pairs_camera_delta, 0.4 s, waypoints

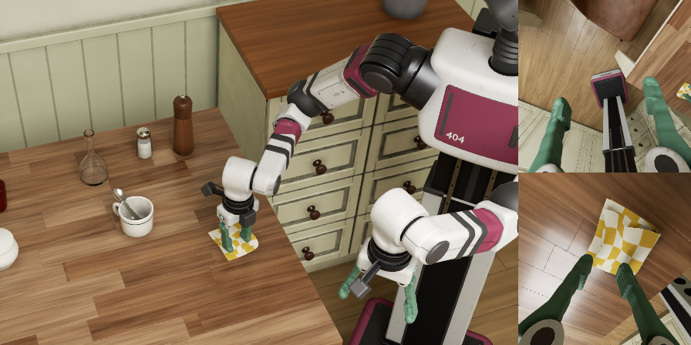R -51 152 1964, -4 71 70, 77 -42 48, 34. L 196 212 1426, -5 71 70, -91 -31 26, 100. Camera 1532, 5 -71 -70

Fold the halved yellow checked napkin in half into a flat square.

R: position x=+1 y=-14 z=-13 rotation rx=+0.0 ry=+0.0 rz=-0.1 | L: position x=+0 y=+0 z=+0
